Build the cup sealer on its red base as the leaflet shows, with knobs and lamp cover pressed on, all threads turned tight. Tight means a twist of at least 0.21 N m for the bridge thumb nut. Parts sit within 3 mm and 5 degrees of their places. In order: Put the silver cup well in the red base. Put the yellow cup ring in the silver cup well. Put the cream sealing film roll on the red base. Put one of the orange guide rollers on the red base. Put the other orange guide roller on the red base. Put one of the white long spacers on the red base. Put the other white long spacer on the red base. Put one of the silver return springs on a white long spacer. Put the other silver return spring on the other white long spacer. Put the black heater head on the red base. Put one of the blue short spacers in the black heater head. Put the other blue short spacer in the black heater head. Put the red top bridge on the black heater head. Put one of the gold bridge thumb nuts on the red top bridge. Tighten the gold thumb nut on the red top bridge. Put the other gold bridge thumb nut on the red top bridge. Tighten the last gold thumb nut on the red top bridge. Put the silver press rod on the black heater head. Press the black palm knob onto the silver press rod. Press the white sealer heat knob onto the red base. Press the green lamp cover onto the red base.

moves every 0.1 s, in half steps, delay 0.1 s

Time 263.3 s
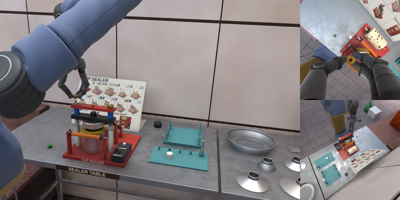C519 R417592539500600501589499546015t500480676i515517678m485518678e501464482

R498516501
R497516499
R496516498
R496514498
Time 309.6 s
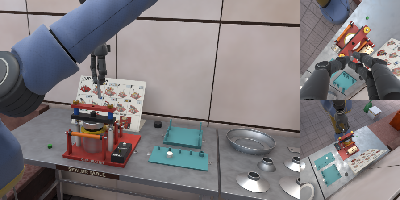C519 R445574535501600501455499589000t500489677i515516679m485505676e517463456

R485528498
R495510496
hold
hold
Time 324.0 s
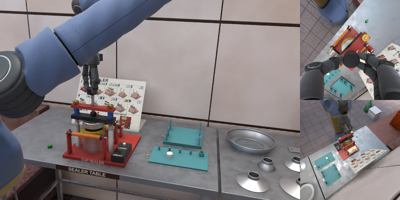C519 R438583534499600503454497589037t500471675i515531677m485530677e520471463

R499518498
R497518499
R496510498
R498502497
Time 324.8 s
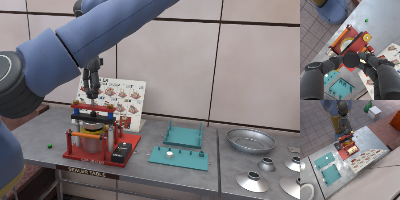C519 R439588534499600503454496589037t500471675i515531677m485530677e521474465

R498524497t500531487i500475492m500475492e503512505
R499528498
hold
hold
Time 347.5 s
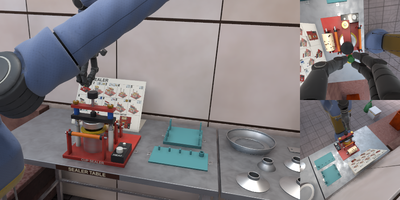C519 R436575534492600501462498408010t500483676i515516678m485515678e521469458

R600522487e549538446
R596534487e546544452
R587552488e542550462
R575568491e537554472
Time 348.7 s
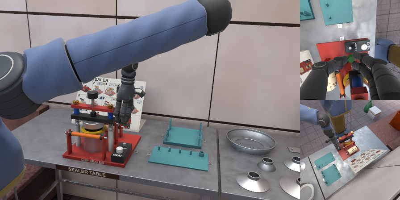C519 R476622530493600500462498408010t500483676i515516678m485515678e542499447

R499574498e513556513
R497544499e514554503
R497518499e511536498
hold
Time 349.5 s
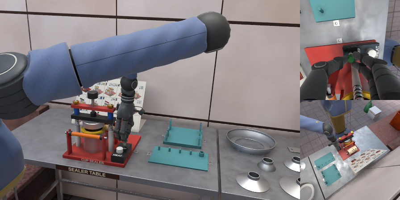C519 R476640530493600501461498408010t500483676i515516678m485515678e544512452

R499516498499500498500e507534503
R499514498e507530500
R497512499e506520499
R496510498
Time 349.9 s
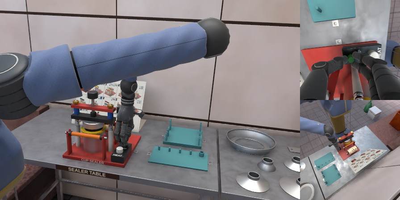C519 R476643530494600500461498408010t500483676i515516678m485515678e545516452

hold
hold
R499502498
hold
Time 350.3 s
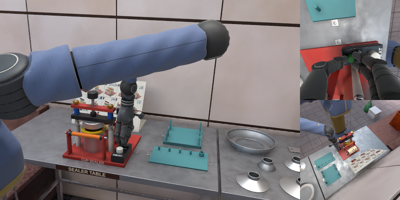C519 R476644530494600500461498408009t500483676i515515678m485514678e545517453

Rt500512495i500492497m500490496
Rt500519492i500486495m500485494
R499504498t500522490i500484494m500482493
R497510499e504518500
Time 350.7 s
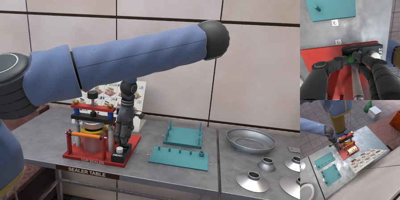C519 R476645530494600500461498408008t500484676i515515677m485514678e545517453

R496516498t500521490e504528502
R498522497i500483493m500483493e506530499
R498528497e508534497
R498528497
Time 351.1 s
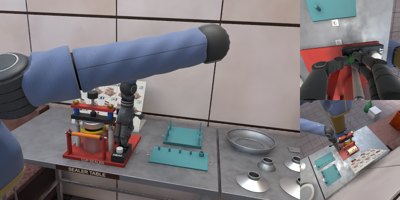C519 R476645530495600501461499408007t500485675i515516677m485513678e546521453

hold
hold
R498512497t500517493i500484495m500485494
R497500495t500516494i500486496m500486495
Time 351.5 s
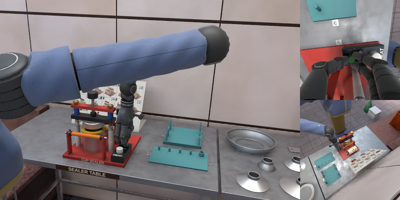C519 R476645530495600501461499408007t500485675i515516677m485513678e546522453

R497492495t500514494i500487496m500488495
R498490497t500514494i500488496
R496490498t500514494i500489496m500489495
R496490498
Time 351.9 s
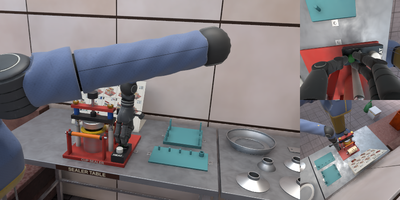C519 R476645530494600500461498408008t500484676i515516678m485514678e546522452

Rt500513495m500489496
Ri500490497m500490496
Rt500510496i500493497m500492497
Rt500504499i500498499m500497499
Rt500499500i500501500m500501500
Rt500498500i500502500m500502500
R497490499t500497499i500503499m500503499
R499480498t500497499i500504499m500504499
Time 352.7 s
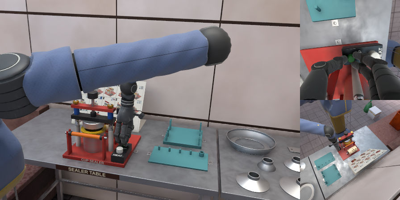C519 R476644530494600500461498408012t500481677i515517678m485515679e546521452

R501464497t500489500i500512500m500513500
R506436491i500510500
R518412484e507470455
R532406475i500502500e510472441
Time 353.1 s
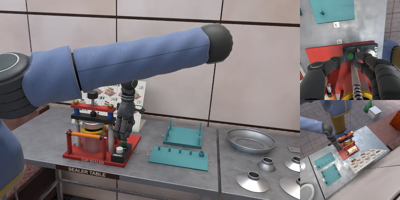C519 R477636529494600500461498408030t500473676i515526678m485525678e547519448

R544410468e514484432
R552418463e517496426
R555428460e514498428
R542454469e509498447
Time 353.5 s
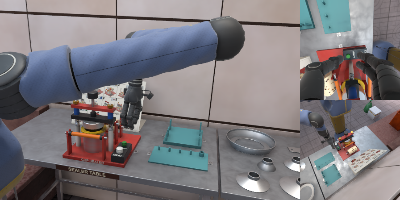C519 R486616522494600501461499408036t500470677i515528678m485529678e550514433

R525482480e506502468
R511496491e501500487
R502498496
hold
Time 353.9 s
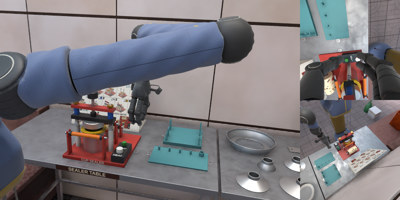C519 R493611518494600501461498408036t500470677i515528678m485529678e551514425

hold
hold
hold
hold
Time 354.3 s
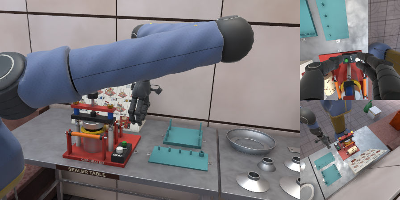C519 R494611518494600500461498408036t500470677i515528678m485529678e551513425

hold
hold
hold
hold
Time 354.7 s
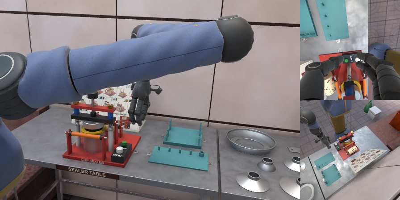C519 R493611518494600500461498408036t500470677i515528678m485529678e551513425

done
